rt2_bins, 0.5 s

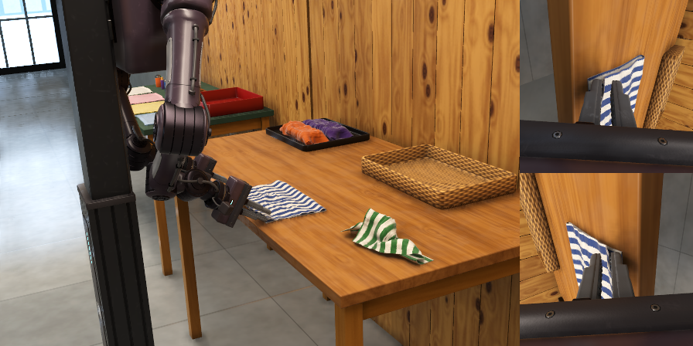R 241 -123 21, 85 0 -53, -53 0 -85, 10. L 240 127 22, 85 0 -53, 53 0 85, 10. Base. Camera -297 -1459 588, 35 88 -30, 92 -39 -6

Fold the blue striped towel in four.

0 115 129 128 128 128 128 232 115 127 127 128 128 128 232 128 128 128
